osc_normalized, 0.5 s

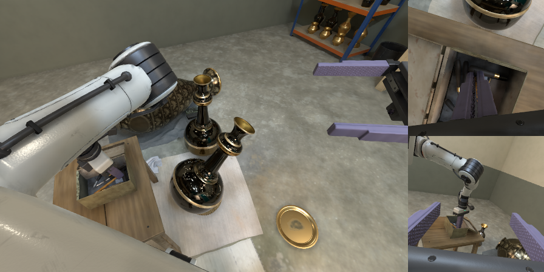R 465 -92 906, -21 97 -7, 96 22 18, 128. L 337 432 508, 13 -5 -99, -34 -94 0, 5. Head 20 50. Camera 142 27 1107, 60 22 -76, 34 -94 0

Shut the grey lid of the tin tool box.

[0.000, 0.000, 0.000, 0.000, 0.000, 0.000, -1.00, -0.002, 0.004, -0.001, -0.006, 0.003, 0.000, 0.70, 0.000, 0.000]
